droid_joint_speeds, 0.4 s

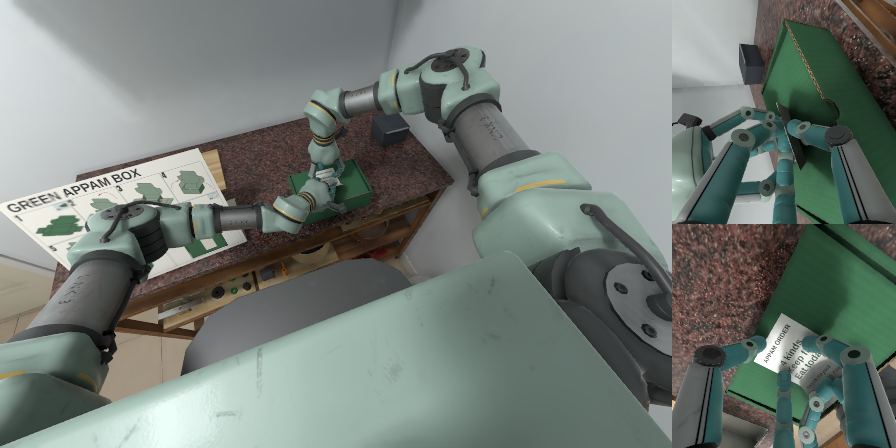R joints 90 24 -117 75 -108 71 33, 601 -169 917, 11 0 -99, -99 1 -11, 47, tips 0 -31 147, 27 16 146, -27 16 146. L joints 67 9 -107 94 10 -49 131, 534 -170 928, 59 -65 -47, -67 -7 -74, 0, tips 0 13 145, 5 -1 146, -6 -1 146. Torso joints 460. Base. Head -20 59. Camera 90 -24 1479, 48 -17 -86, -34 -94 0

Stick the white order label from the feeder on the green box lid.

[-0.04, -0.02, 0.00, -0.05, 0.00, -0.02, -0.02, 0.67, 0.000, 0.000, 0.000, 0.000, 0.000, 0.000, 0.000, 0.000, 0.000, 0.00, 0.00, 0.00, -0.02, 0.00, 0.02, 0.00, 1.00, 0.000, 0.000, 0.000, 0.000, 0.000, 0.000, 0.000, 0.000, 0.000, -0.001, 0.000, 0.000, 0.000, 0.00, 0.00]
